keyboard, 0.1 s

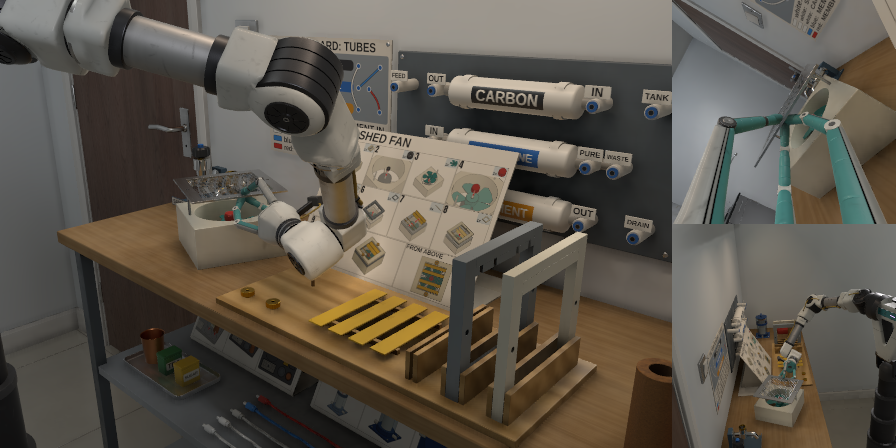R -190 373 1274, -51 -8 86, -6 100 6, 0, tips 0 -8 198, 4 3 199, -3 3 199. Base. Camera 513, 0 32 95, 100 1 0

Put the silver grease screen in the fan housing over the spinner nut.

> f2 z46
